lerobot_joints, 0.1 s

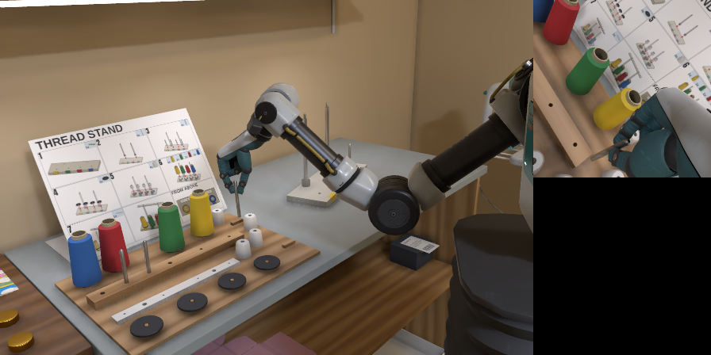R joints 45 -1 91 -3 -96 2, 614 -230 138, 0 0 -100, 100 -5 0, 0, tips 15 39 124, 16 57 126, 7 45 63, -10 43 56, -22 42 51. Torso joints 332. Base. Camera 250 715 523, 28 -90 -34, -96 -28 -5
{"j1.pos": 44.8, "j2.pos": -0.9, "j3.pos": 91.2, "j4.pos": -2.8, "j5.pos": -96.1, "j6.pos": 2.1, "grip.pos": 0, "thumb_x.pos": 14.7, "thumb_y.pos": 38.9, "thumb_z.pos": 124.3, "index_x.pos": 15.9, "index_y.pos": 57.1, "index_z.pos": 125.5, "middle_x.pos": 6.8, "middle_y.pos": 45.1, "middle_z.pos": 62.7, "ring_x.pos": -10.4, "ring_y.pos": 43.2, "ring_z.pos": 55.5, "little_x.pos": -22.0, "little_y.pos": 42.2, "little_z.pos": 50.5, "t1.pos": 332.2, "forward.pos": 0.0, "left.pos": 0.0, "turn_left.pos": 0.0}

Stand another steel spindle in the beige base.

{"j1.pos": 41.3, "j2.pos": 6.0, "j3.pos": 97.6, "j4.pos": -0.1, "j5.pos": -99.7, "j6.pos": 7.8, "grip.pos": 0, "thumb_x.pos": 15.8, "thumb_y.pos": 48.1, "thumb_z.pos": 121.6, "index_x.pos": 16.9, "index_y.pos": 48.2, "index_z.pos": 122.6, "middle_x.pos": 6.8, "middle_y.pos": 45.1, "middle_z.pos": 62.6, "ring_x.pos": -10.2, "ring_y.pos": 42.7, "ring_z.pos": 55.6, "little_x.pos": -21.5, "little_y.pos": 41.8, "little_z.pos": 51.0, "t1.pos": 332.3, "forward.pos": 0.0, "left.pos": 0.0, "turn_left.pos": 0.0}
